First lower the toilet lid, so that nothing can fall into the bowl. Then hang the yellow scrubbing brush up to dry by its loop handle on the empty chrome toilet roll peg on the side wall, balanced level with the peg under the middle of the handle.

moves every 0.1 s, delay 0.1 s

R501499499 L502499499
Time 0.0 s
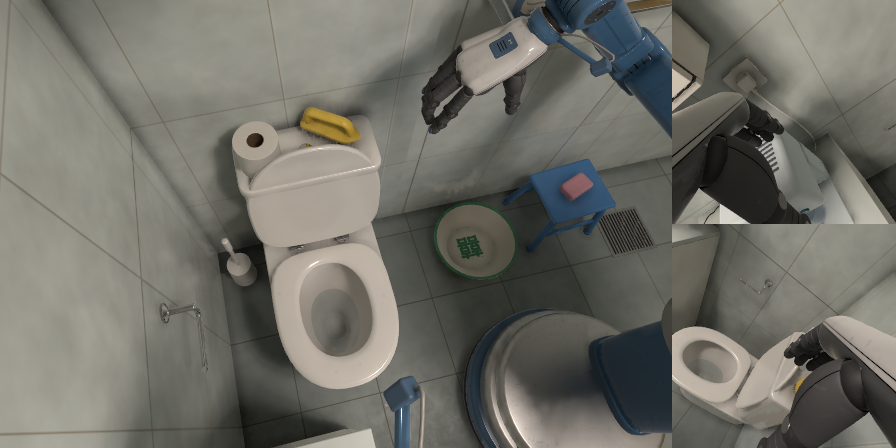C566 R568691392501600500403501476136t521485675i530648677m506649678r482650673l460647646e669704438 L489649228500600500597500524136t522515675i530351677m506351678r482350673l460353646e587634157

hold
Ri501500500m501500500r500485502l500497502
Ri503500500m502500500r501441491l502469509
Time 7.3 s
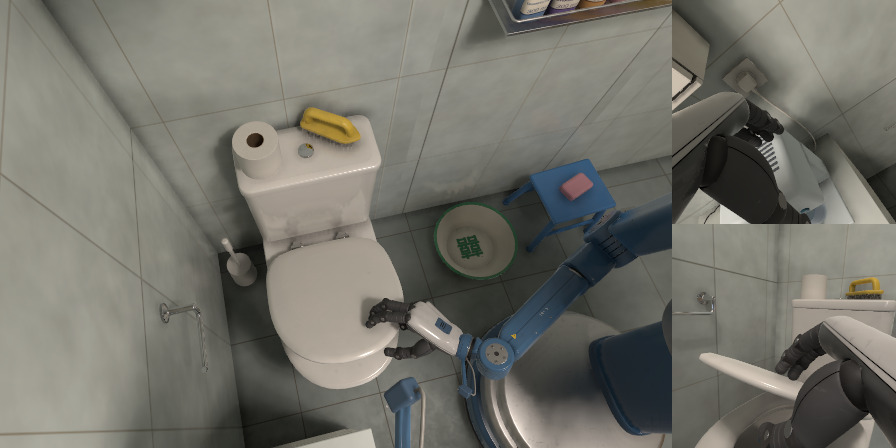C566 R529811301425566497453450573074t521519677i533613678m509615678r486557594l469556585e672770356 L489649228500600500597500524136t522515675i530351677m506351678r482350673l460353646e587634157

R506550482500499499500e478503494
R513537482500499499500e486502492
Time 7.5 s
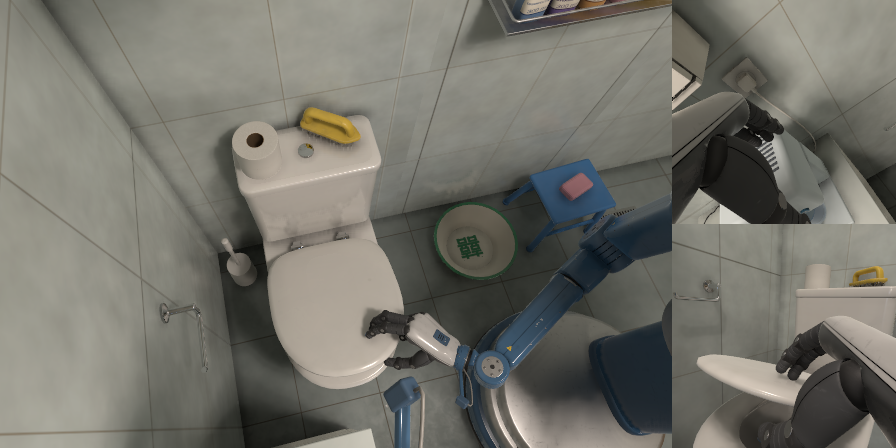C566 R530819298425566497453450573074t521519677i534614678m509614678r486557594l469556585e667771355 L490649228500600500597500524136t522515675i530351677m506351678r482350673l460353646e587634157

R522522478e491501495
R527508477e498501496
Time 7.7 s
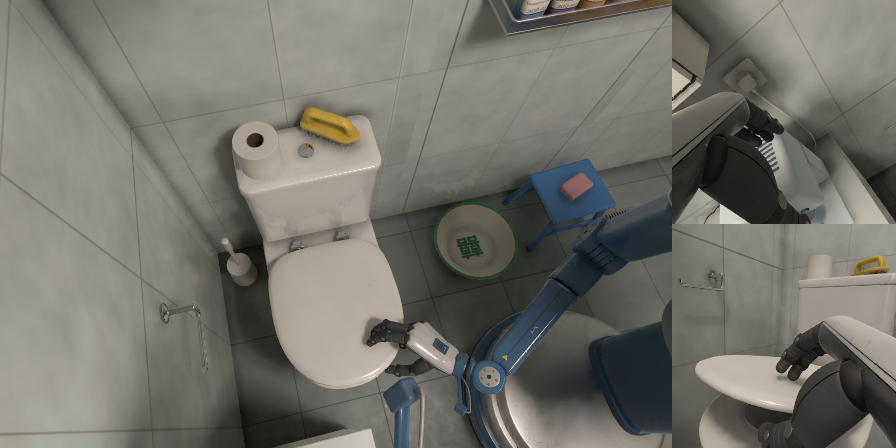C566 R533826294425566497453450573074t521519677i534614678m509614678r486557594l469556585e666771353 L489649228500600500597500524136t522515675i530351677m506351678r482350673l460353646e587634157

R525503479
R516500486
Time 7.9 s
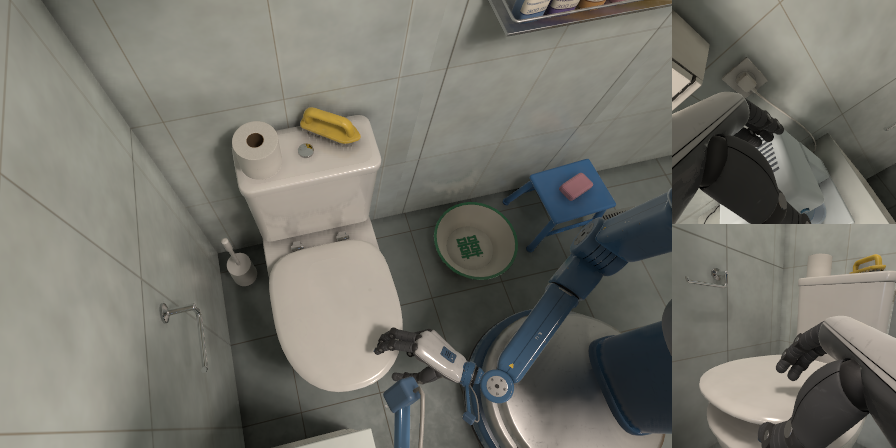C566 R539828289425566497453450572074t521519677i534614678m509614678r486557594l469556585e667771352 L490649228500600500597500524136t522515675i530351677m506351678r482350673l460353646e587634157

R506499495
hold
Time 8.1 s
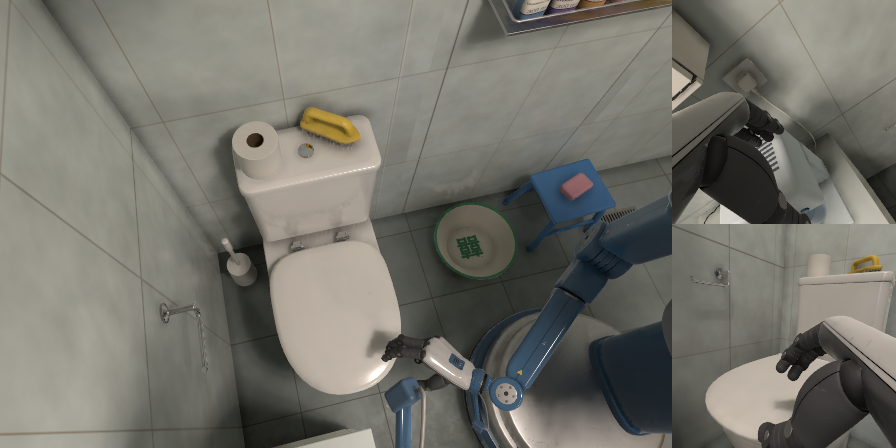C566 R542828286425567497452450572074t521519677i534614678m509614678r486557594l470556585e668771351 L490649227500600500597500524136t522515675i530351677m506351678r482350673l460353646e587634157

hold
hold
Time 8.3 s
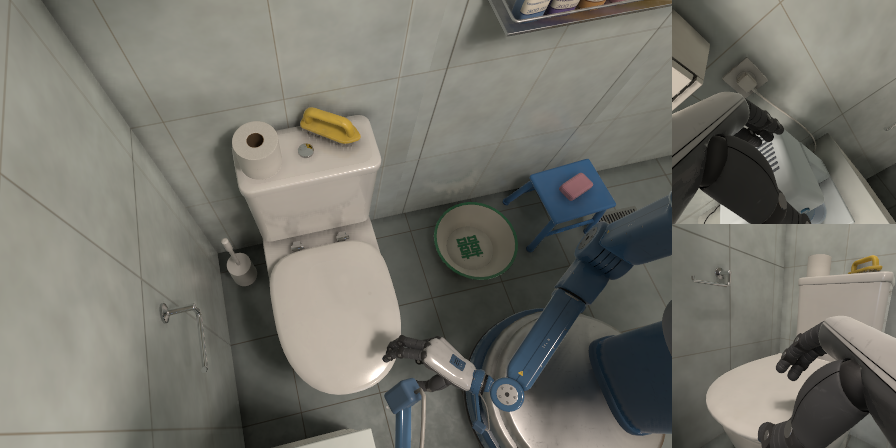C566 R542828286426567497452450572074t521519677i534614678m509614678r486557594l469556585e668771351 L489649228500600500597500524136t522515675i530351677m506351678r482350673l460353646e587634157

hold
hold
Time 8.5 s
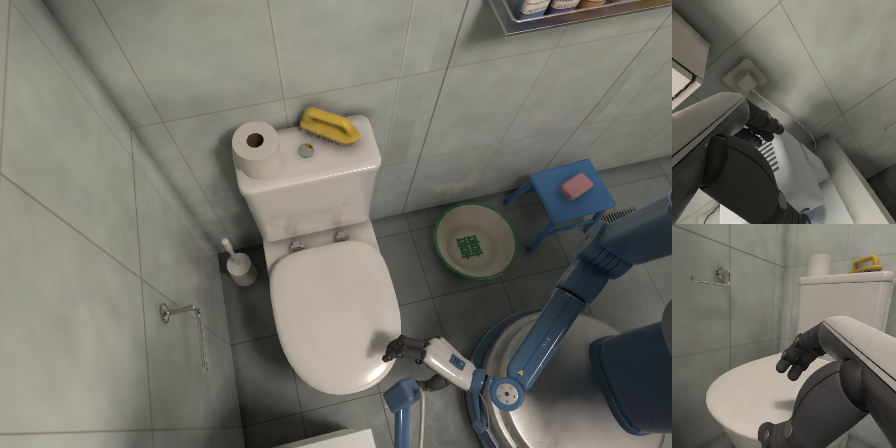C566 R542828286426567496452450572074t521519677i534614678m509614678r486557594l469556585e668771351 L490649228500600500597500524136t522515675i530351677m506351678r482350673l460353646e587634157

R500499501
hold
hold
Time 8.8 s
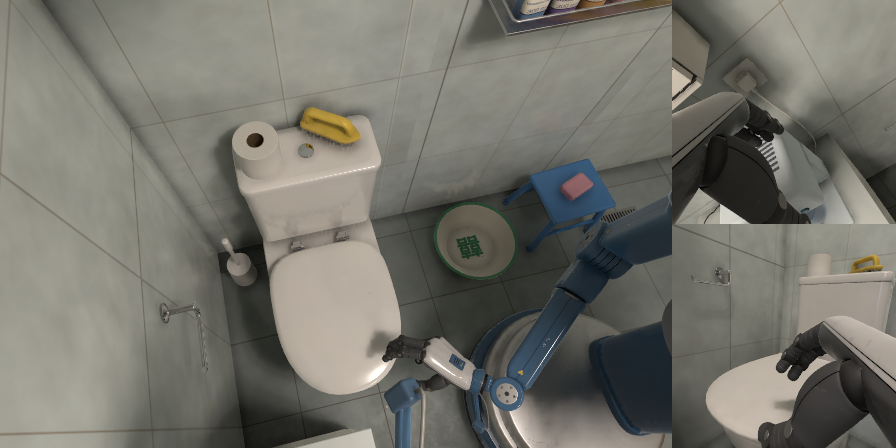C566 R541828287426567496452450572074t521519677i534614678m509614678r486557594l469556585e668771351 L490649228500600500597500524136t522515675i530351677m506351678r482350673l460353646e587634157

hold
R502487501t500504500i500497500m500497500
R503474504500500501500t500507500i500493500m500493500
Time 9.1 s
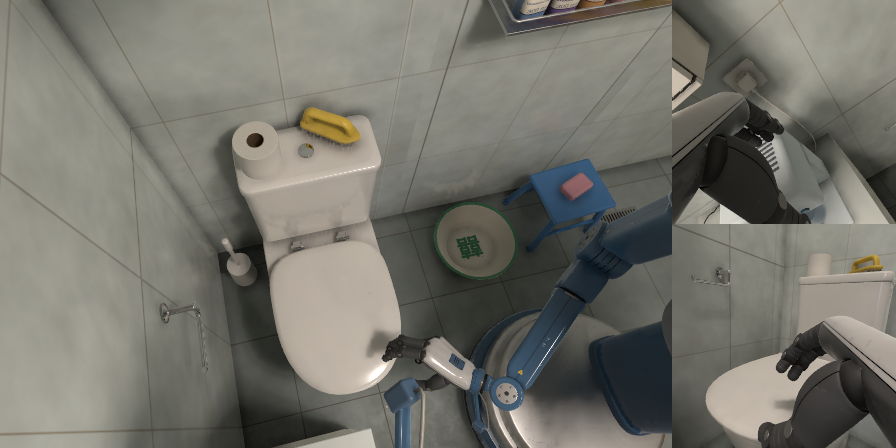C566 R542826287426567496452450572073t521519677i533613678m509613678r486557594l469556585e668771352 L489649228500600500597500524136t522515675i530351677m506351678r482350673l460353646e587634157

R503462513499502501500t500510500i500490500m500490500
R501455523497505502500t500511500i500489500m500489500e508496515
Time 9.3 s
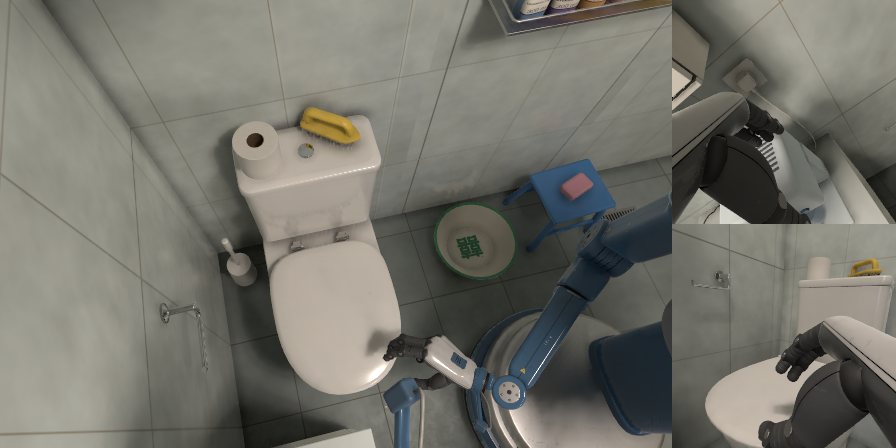C566 R542819289425566497453451573061t521525677i534607678m509607678r486557594l469556585e671770355 L490649228500600500597500524136t522515675i530351677m506351678r482350673l460353646e587634157

R499451533495508503500t500505500i500499500m500495500e508496516
R496451541494510503500t500506499i500496499m500497499r500500499l501500499e508496515
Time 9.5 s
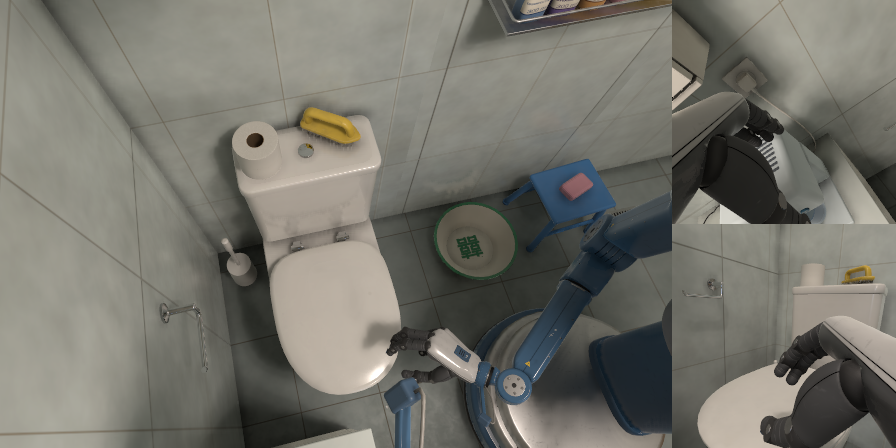C566 R542809296424565498458453577050t522531677i534602678m509601678r486557594l469556585e673769359 L490649228500600500597500524136t522515675i530351677m506351678r482350673l460353646e587634157

R494454547493512503500t500499500i500498500m500499500r500501500l501499500e507496513
R493456551492513504500t500502500i500495500m500496500r500500501e505496511
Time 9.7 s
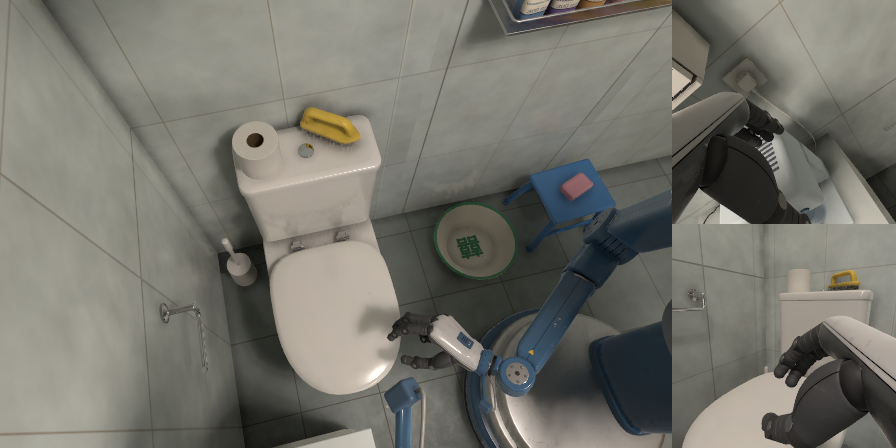C566 R541799305424564501464457583047t522533676i534601678m509601677r486557593l470556584e675768362 L490649228500600500597500524136t522515675i530351677m506351678r482350673l460353646e587634157

R493458552492514504500t500503500i500496500r500500501e503497509
R494458552493514504500t501511498i500496499m500496499r500500498l500500498e501498506
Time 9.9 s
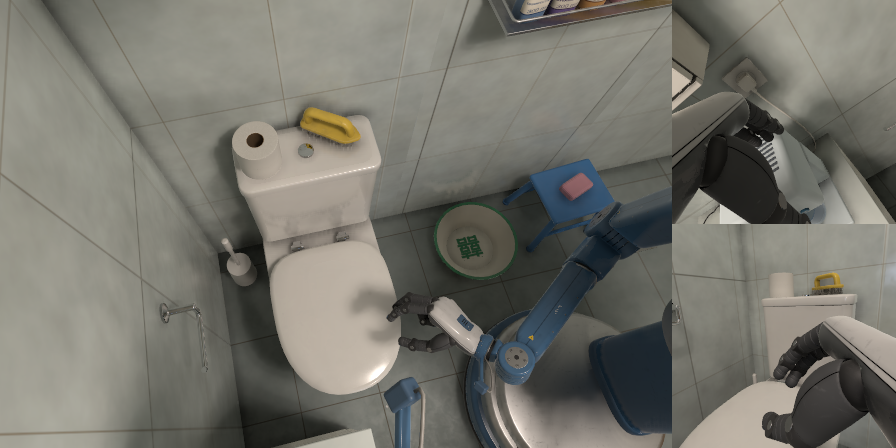C566 R539792314422563503471460587046t521532677i534599678m509599678r486557594l470555585e676767365 L489649228500600500597500524136t522515675i530351677m506351678r482350673l460353646e587634157

R493457552493514504500t500501500i500499500m500500501r500500499l500501500e499499504
R493458552493514504500t500501500i500499500m500499500e496500502
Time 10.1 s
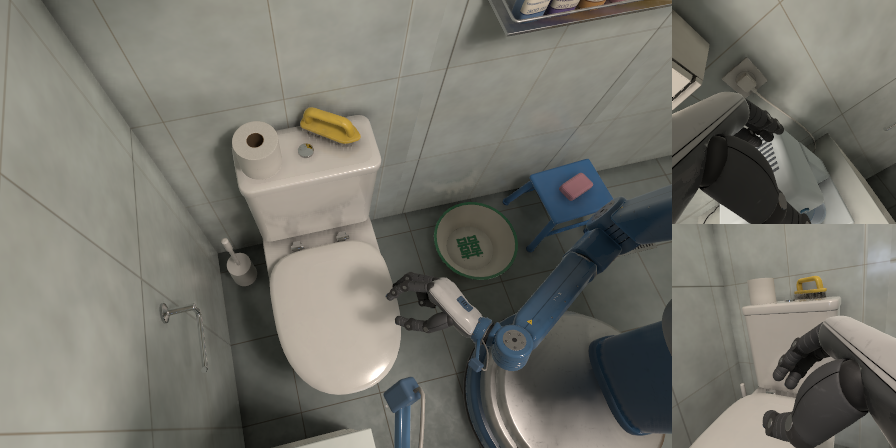C566 R538783325422562506480465592037t522538676i533597677m509597677r486557593l470555584e677766367 L489649228500600500597500524136t522515675i530351677m506351678r482350673l460353646e587634157

R493458552493514503500t500506499i500496500m500496499r500500498l500501498e492501500
R493458552493514503500t500499500i500500501m499500500r500500501l500499500e489502499
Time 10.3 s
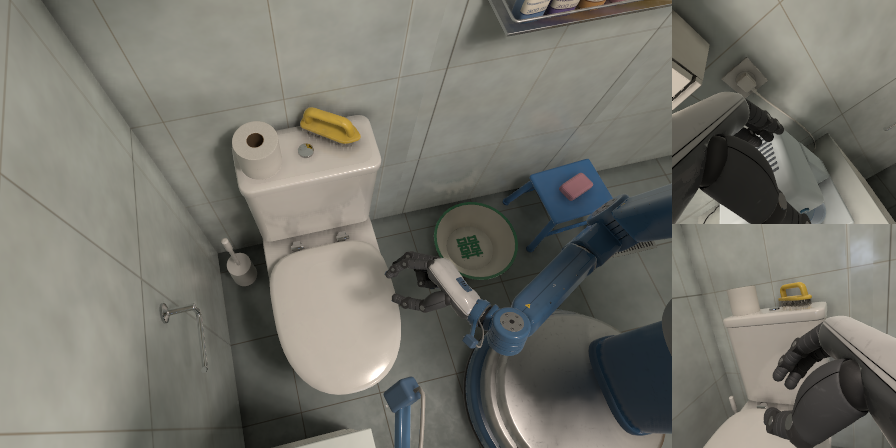C566 R536775336421560510489470595039t522537676i534597678m509597678r486557593l470556585e676766368 L489649228500600500597500524136t522515675i530351677m506351678r482350673l460353646e587634157

R493457552492514503500m500502501e485502498
R493457552492515503500i500503500m500503501e480503496
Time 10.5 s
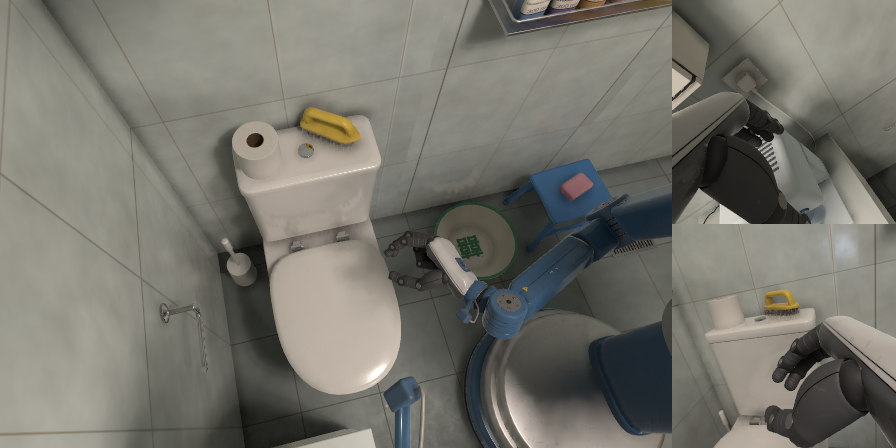C566 R534766347421560513498476597035t522539676i534596678m509596677r486557593l469556584e674766369 L489649228500600500597500524136t522515675i530351677m506351678r482350673l460353646e587634157

R493457552493515503500l501500501e475504495
R493457552493514503500e470504495
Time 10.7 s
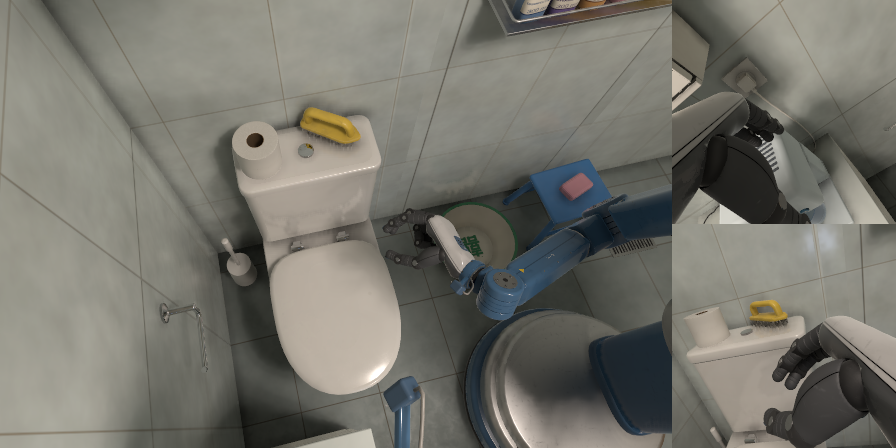C566 R533757358421559517508483598040t522536676i534597678m509598678r486557594l469555584e670767368 L489649228500600500597500524136t522515675i530351677m506351678r482350673l460353646e587634157

R493458553493514503500e466503497
R492460553493514503500e462501498
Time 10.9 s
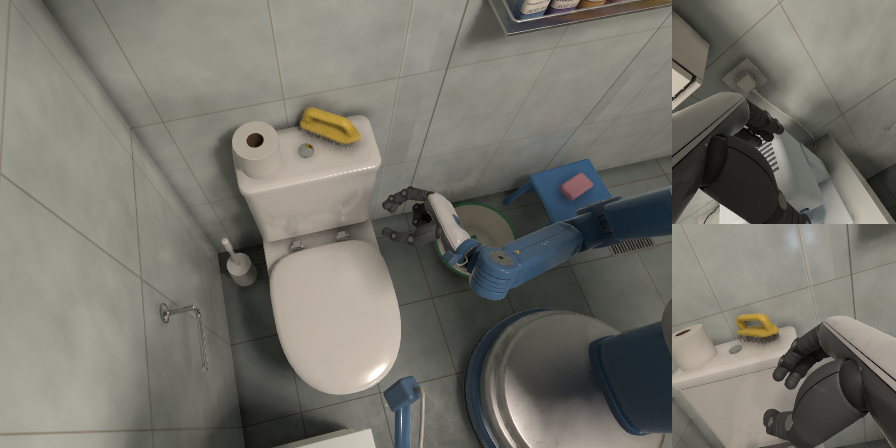C566 R531748369422559521517489598041t522536676i534598678m509598678r486557594l470555585e664767368 L489649228500600500597500524136t522515675i530351677m506351678r482350673l460353646e587634157

R492465554494513503500e463499502
R491471554495511502500e466496507
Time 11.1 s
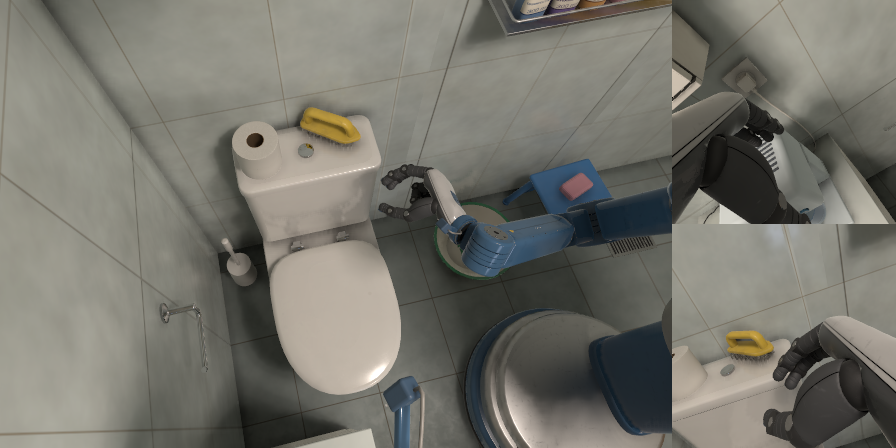C566 R529739384423559525528496596041t522536676i534598678m509598678r486557594l470555585e657767368 L489649228500600500597500524136t522515675i530351677m506351678r482350673l460353646e587634157

R491481553497508502500e476495512
R490490551498505501500e485494515
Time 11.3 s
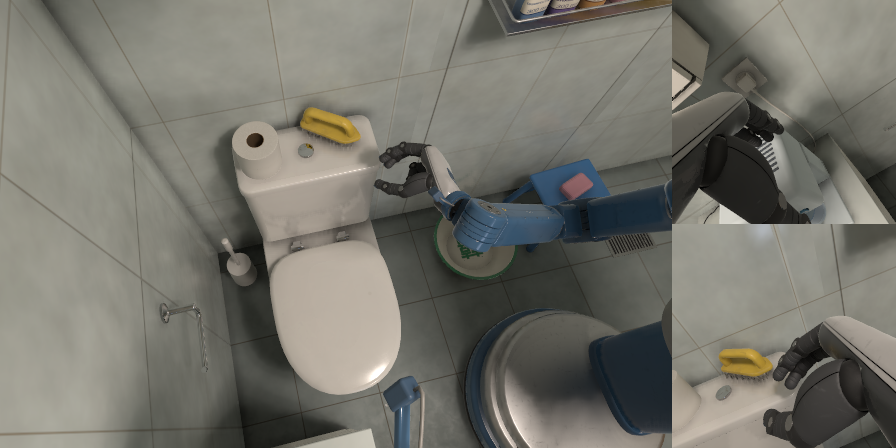C566 R526735395424559527533499594041t522536676i534598678m509598678r486557594l470555585e652766371 L489649228500600500597500524136t522515675i530351677m506351678r482350673l460353646e587634157

R490498551e493493517
R490501549e497492517
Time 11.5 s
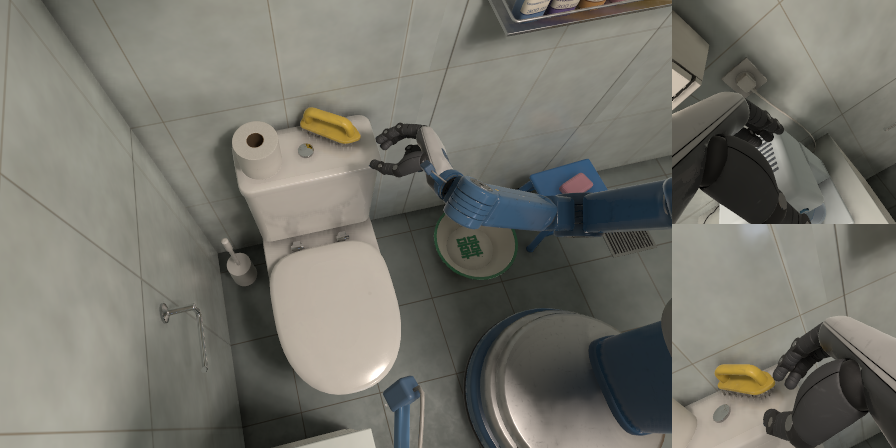C566 R524734406424559528535501594041t522536676i534598678m509598678r486557594l470555585e651764375 L489649228500600500597500524136t522515675i530351677m506351678r482350673l460353646e587634157

R493503540e499494515
R495503529e498496510
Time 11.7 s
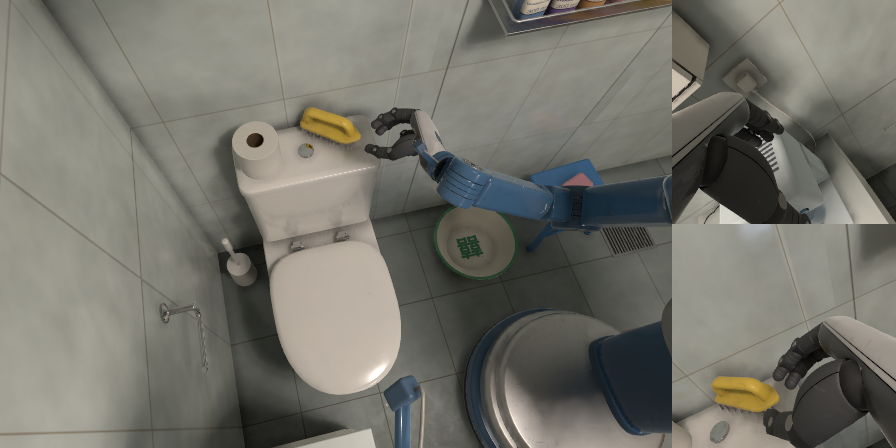C566 R522735415424559528535500594041t522536676i534598678m509598678r486557594l470555585e651763378 L489649228500600500597500524136t522515675i530351677m506351678r482350673l460353646e587634157

R498501515e498498505
hold
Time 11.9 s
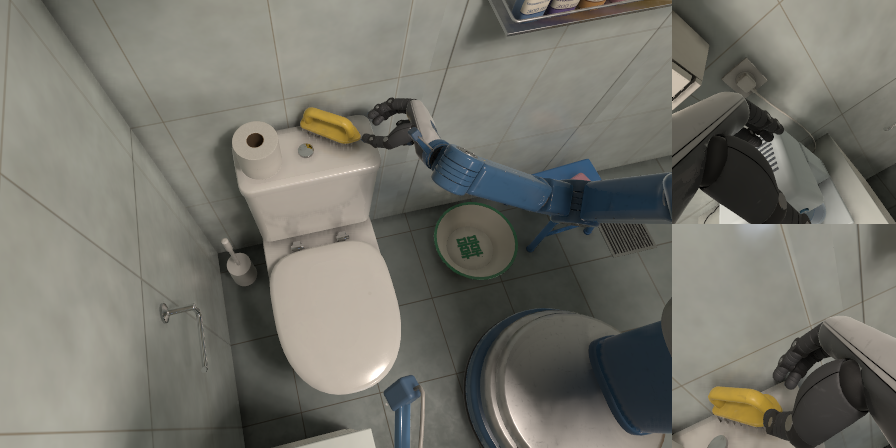C566 R521736419424559528535500594041t522536676i534598678m509598678r486557594l470555585e652762380 L489649228500600500597500524136t522515675i530351677m506351678r482350673l460353646e587634157

hold
hold
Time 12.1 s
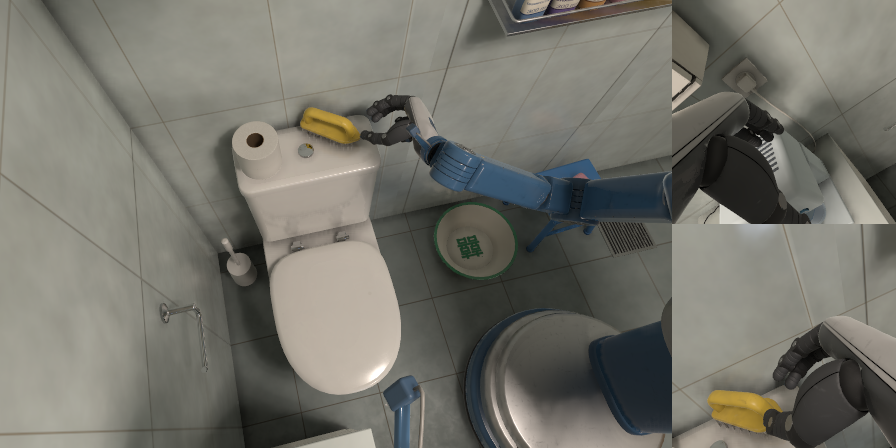C566 R521736419424559528535500594041t522536676i534598678m509598678r486557594l470555585e652762380 L489649228500600500597500524136t522515675i530351677m506351678r482350673l460353646e587634157

R501499500
hold
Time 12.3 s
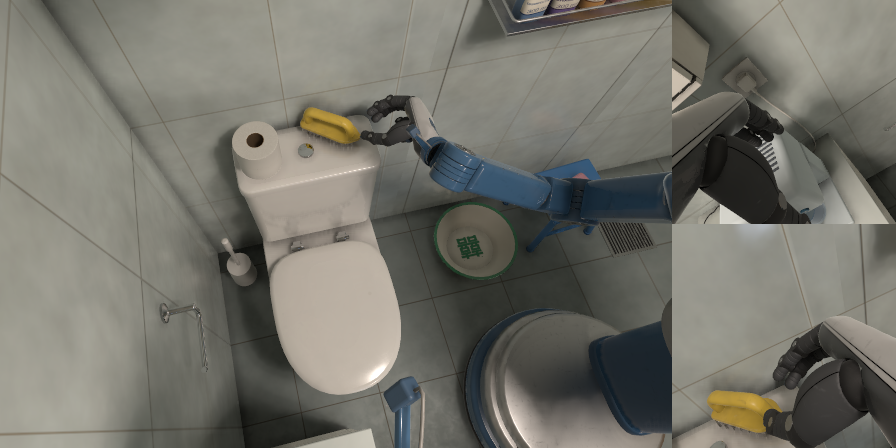C566 R521736419424559529535500594041t522536676i534598678m509598678r486557594l470555585e652762380 L489649228500600500597500524136t522515675i530351677m506351678r482350673l460353646e587634157

R498501501
R492505503
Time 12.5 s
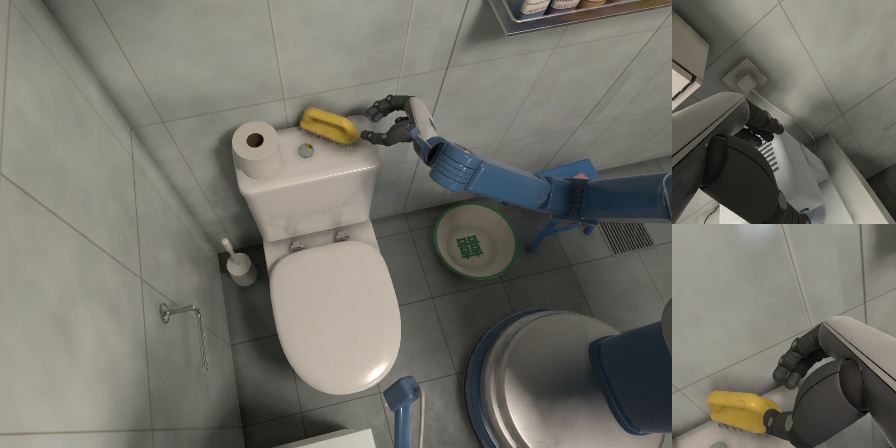C566 R521736419424559529536500593041t522536676i534598678m509598678r486557594l470555585e651762380 L489649228500600500597500524136t522515675i530351677m506351678r482350673l460353646e587634157

R486509505
R482511507
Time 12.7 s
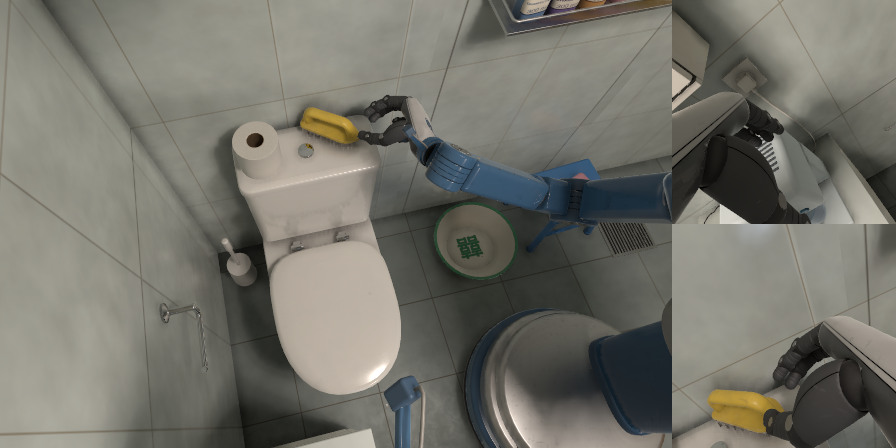C566 R516739421424559529536500593041t522536676i534598678m509598678r486557594l470555585e650762379 L489649228500600500597500524136t522515675i530351677m506351678r482350673l460353646e587634157

R482512507e487498501
R485511506e489497502
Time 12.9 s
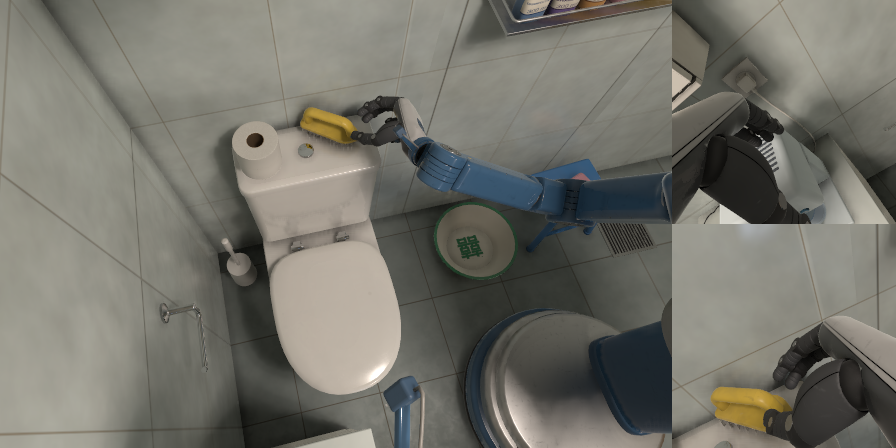C566 R512742423424559529536500593041t522536676i534598678m509598678r486557594l470555585e647762379 L489649228500600500597500524136t522515675i530351677m506351678r482350673l460353646e587634157

R488509504e490498501
R489507504e490498499
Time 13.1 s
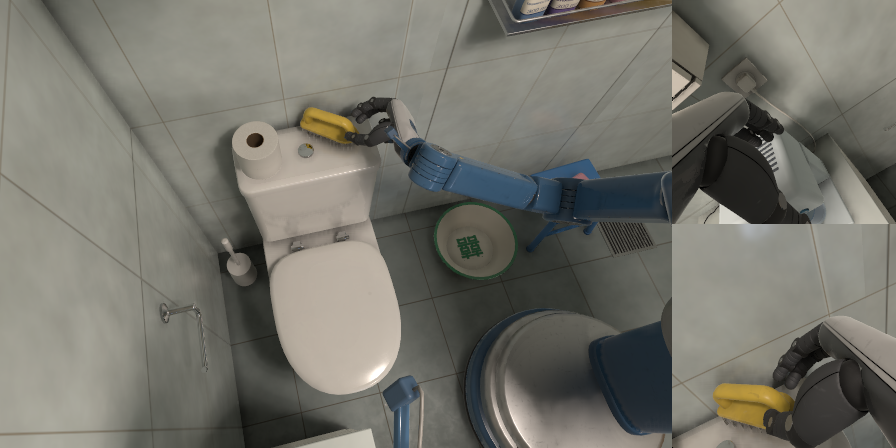C566 R510744424424559529536500593041t522536676i534598678m509598678r486557594l470555585e646762380 L489649228500600500597500524136t522515675i530351677m506351678r482350673l460353646e587634157

R492505503500500500500e491499499
R497502501e494499500
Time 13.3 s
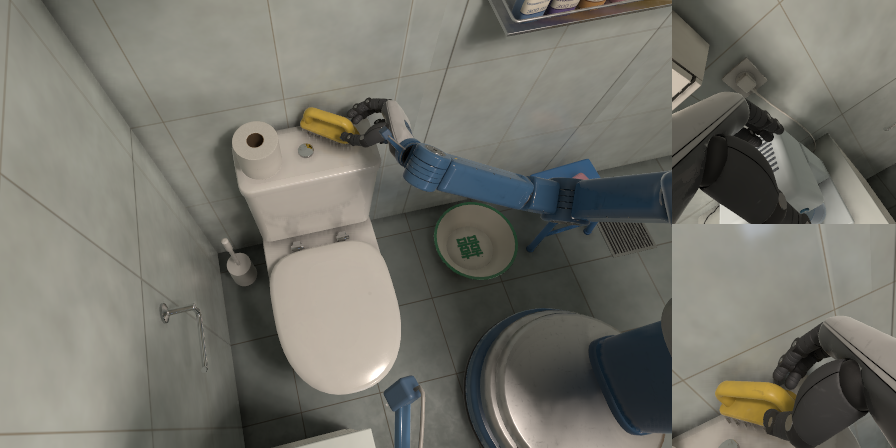C566 R508745424425559529536500593041t522536676i534598678m509598678r486557594l470555585e644761379 L489649228500600500597500524136t522515675i530351677m506351678r482350673l460353646e587634157

hold
hold
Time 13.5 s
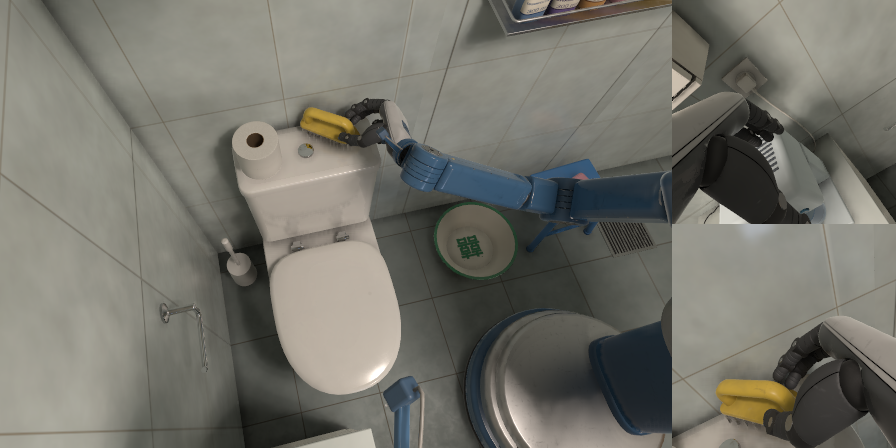C566 R508745424425559529536500593041t522536676i534598678m509598678r486557594l470555585e644761380 L489649228500600500597500524136t522515675i530351677m506351678r482350673l460353646e587634157

hold
R501498500
hold
R501498499
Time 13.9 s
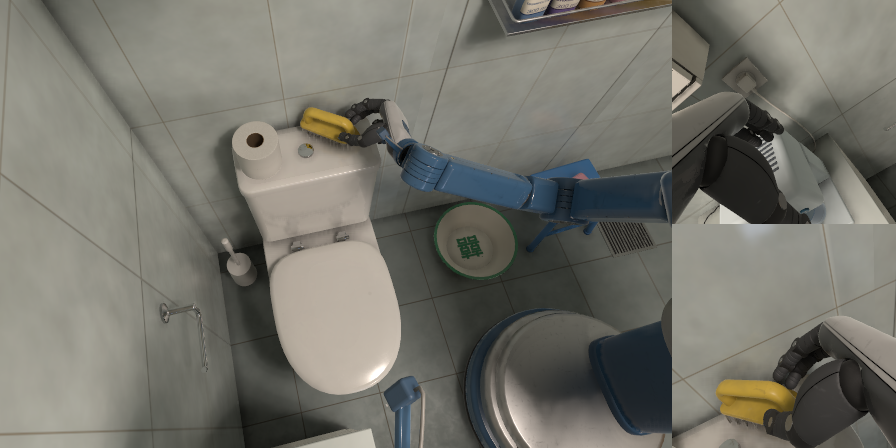C566 R508745424425559529536500593041t522536676i534598678m509598678r486557594l470555585e644761380 L489649228500600500597500524136t522515675i530351677m506351678r482350673l460353646e587634157

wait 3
Rt500502500i500497500m500496500
Rt500506500i500494500m500493500
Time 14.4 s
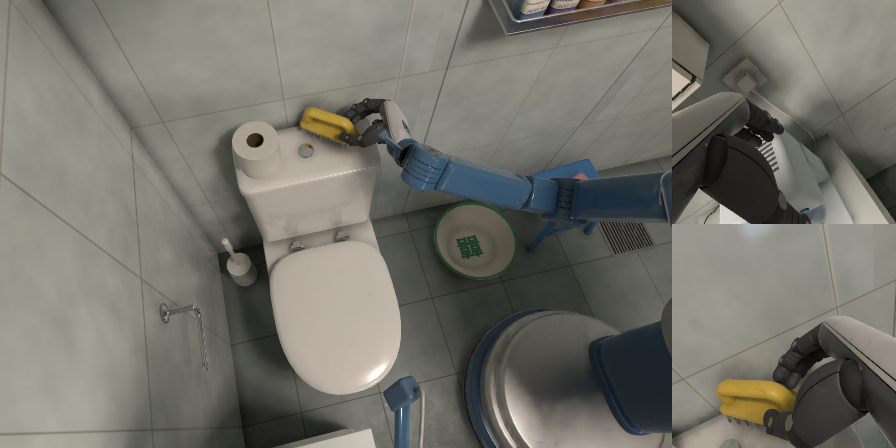C566 R508745424425559529536500593040t522536676i534597678m509597678r486557594l470555585e644761380 L489649228500600500597500524136t522515675i530351677m506351678r482350673l460353646e587634157

Rt500509500i500491500m500490500
Rt499510500i500490500m500489500
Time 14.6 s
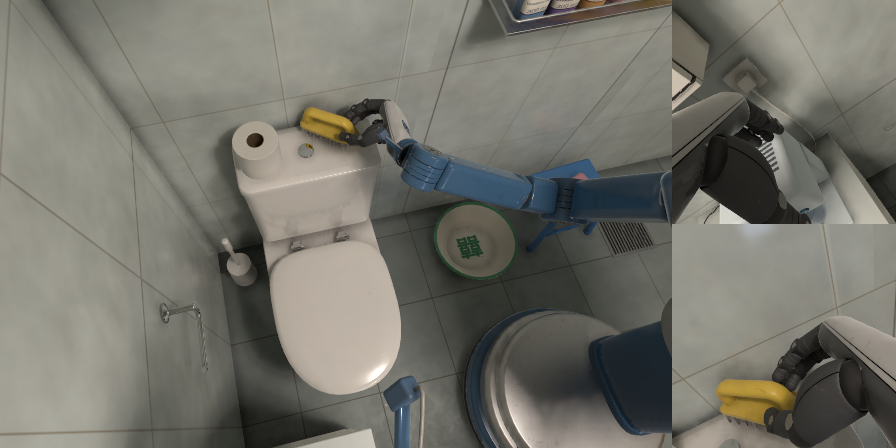C566 R508745424425559529536500593029t522541676i534592678m509591678r486557594l470555585e644761380 L489649228500600500597500524136t522515675i530351677m506351678r482350673l460353646e587634157

Rt499508500i500496500m500495500
Rt500497500m500500499
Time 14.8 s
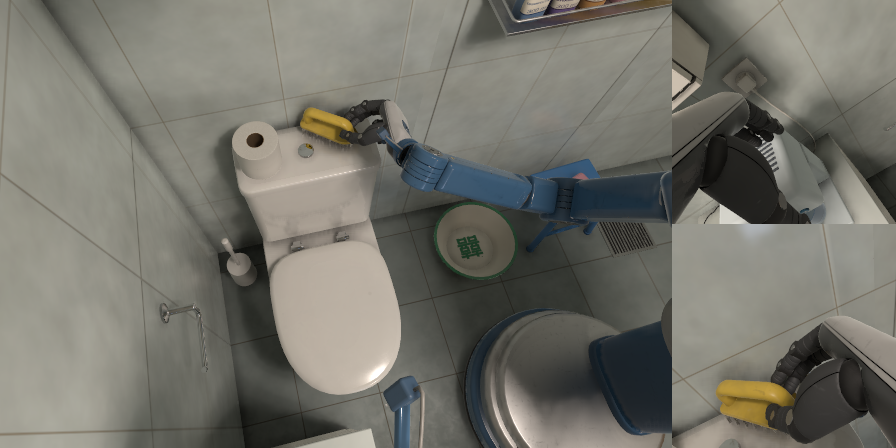C566 R508745424425559529536500593024t522543676i534588678m509588678r486557594l470555585e644761380 L489649228500600500597500524136t522515675i530351677m506351678r482350673l460353646e587634157

Rt501509497i499496498m500495497r500500498l500501498
Rt502520493i498490497m499489495r500500496l501500496
Rt503529490i498487496m499485494r500500496l501500496
Rr500500496l501501496
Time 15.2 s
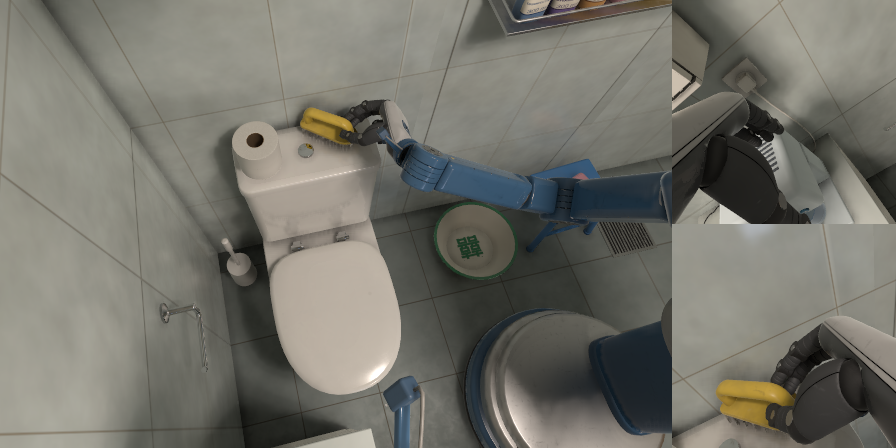C566 R508745424425559529536500593021t522545676i533587677m509587677r486557591l470555582e644761380 L489649228500600500597500524136t522515675i530351677m506351678r482350673l460353646e587634157

Ri498487496r500500496l501501496
Rr500500496
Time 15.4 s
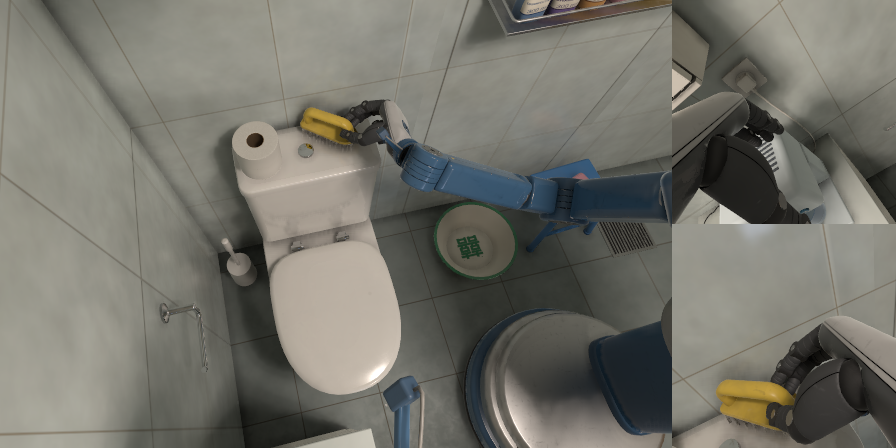C566 R508745424425559529536500593020t522545676i533587677m509586677r486557588l470556579e644761380 L489649228500600500597500524136t522515675i530351677m506351678r482350673l460353646e587634157

Rr500501496l500501497
Rt502527491r500501496l500501497
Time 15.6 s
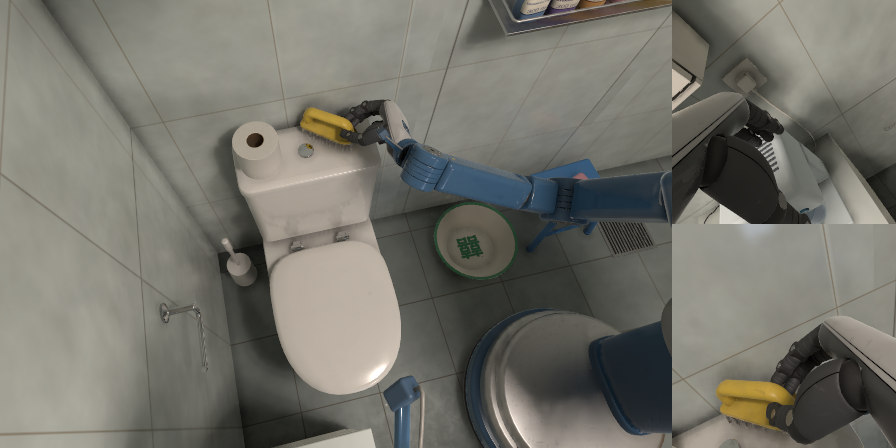C566 R508745424425559529536500593020t522545676i533587678m509586677r486557586l470557577e644761380 L489649228500600500597500524136t522515675i530351677m506351678r482350673l460353646e587634157

hold
R502494498r499501496l500501497
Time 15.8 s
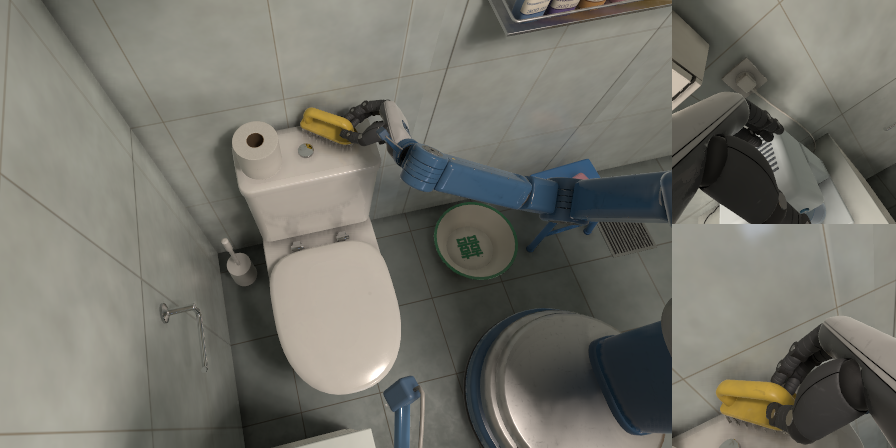C566 R508745424425559529536500593020t522545676i533587678m509586677r487558584l470557575e644761380 L489649228500600500597500524136t522515675i530351677m506351678r482350673l460353646e587634157

R502487496
R502480491
